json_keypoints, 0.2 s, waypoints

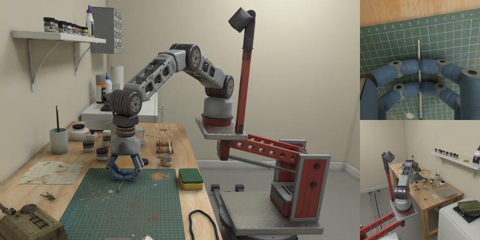R 737 620 1, 1 1 -100, -99 12 0, 0, tips 18 -7 131, 18 7 131, -18 7 131, -18 -8 131. Base. Camera 647 1461 420, -9 -96 -25, -100 8 5
{"arm": {"points": [736.6, 619.3, 121.4, 747.2, 619.0, 1.4, 727.4, 621.4, 1.3], "thumb": [18.4, -7.4, 131.1], "index": [18.4, 6.7, 131.1], "middle": [-18.4, 6.9, 131.0], "ring": [-18.4, -8.0, 130.9]}, "base": [0.0, 0.0, 0.000]}

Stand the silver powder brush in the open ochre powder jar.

{"arm": {"points": [736.5, 619.3, 120.5, 747.1, 619.0, 0.6, 727.3, 621.4, 0.5], "thumb": [18.4, -5.2, 128.3], "index": [18.4, 0.6, 127.4], "middle": [-18.4, 0.2, 127.4], "ring": [-18.4, -1.3, 127.2]}}
